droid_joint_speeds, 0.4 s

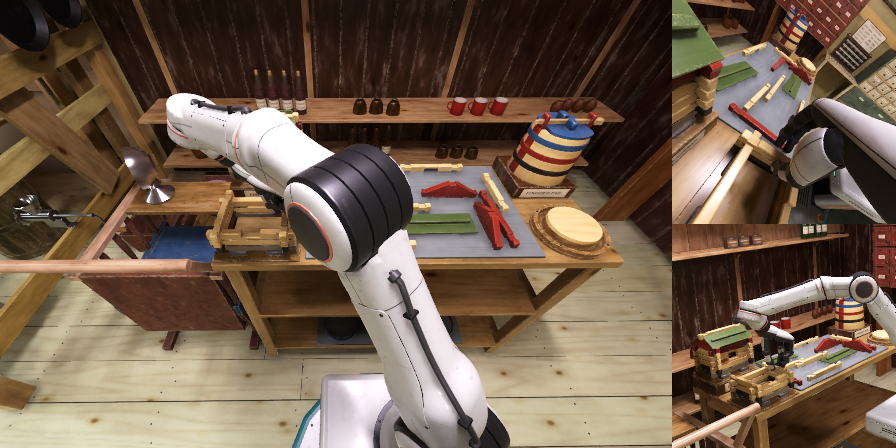R joints -43 30 75 -72 125 89, 543 285 118, 1 -1 -100, 3 -100 1, 26, tips 21 43 177, 33 90 178, 9 90 178, -14 57 88, -30 56 80. Torso joints 369. Base. Camera 20 158 634, 67 -1 -74, -1 -100 0

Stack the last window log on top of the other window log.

[0.23, -0.15, 0.08, -0.04, -0.17, -0.25, 0.82, 0.000, 0.000, 0.000, 0.000, 0.000, 0.000, 0.000, 0.000, 0.000, 0.000, 0.000, 0.007, -0.002, -0.001, 0.008, 0.000, 0.000, 0.000, 0.000]
